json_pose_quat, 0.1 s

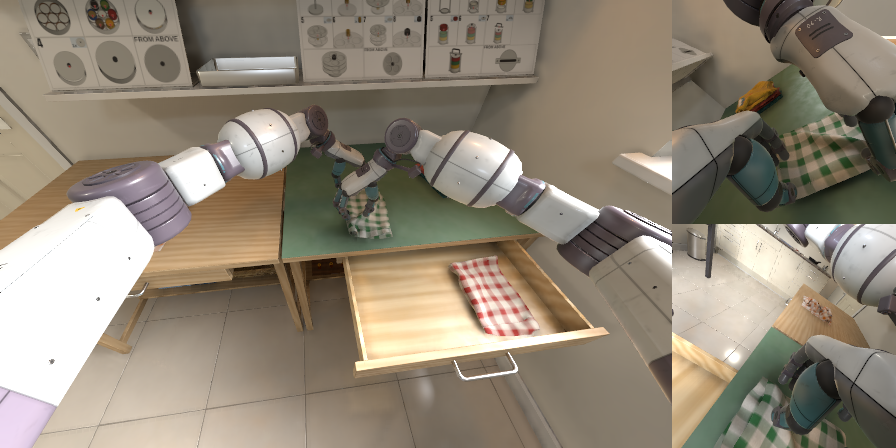R 729 -152 850, -1 -2 -100, 4 100 -2, 38, tips 21 29 153, 30 88 155, 6 88 155. L 871 -157 850, 1 -3 -100, -7 100 -3, 39, tips 22 -28 153, 30 -87 154, 6 -88 155. Base. Head -9 46. Camera 235 -13 1324, 69 -10 -72, -15 -99 0
{"right": {"position": [0.729, -0.152, 0.850], "rotation": [0.004, -0.020, -1.000, 0.012], "gripper": 0.038, "thumb": [0.021, 0.029, 0.153], "index": [0.030, 0.088, 0.155], "middle": [0.006, 0.088, 0.155]}, "left": {"position": [0.871, -0.157, 0.850], "rotation": [0.005, -0.033, 0.999, -0.013], "gripper": 0.039, "thumb": [0.022, -0.028, 0.153], "index": [0.030, -0.087, 0.154], "middle": [0.006, -0.088, 0.155]}, "base": [0.000, 0.000, 0.000], "head": [-0.150, 0.799]}

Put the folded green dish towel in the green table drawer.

{"right": {"position": [0.728, -0.144, 0.845], "rotation": [0.004, -0.020, -0.999, 0.041], "thumb": [0.021, 0.029, 0.154]}, "left": {"position": [0.871, -0.150, 0.844], "rotation": [0.004, -0.033, 0.999, -0.042], "middle": [0.006, -0.087, 0.154]}, "head": [-0.152, 0.799]}
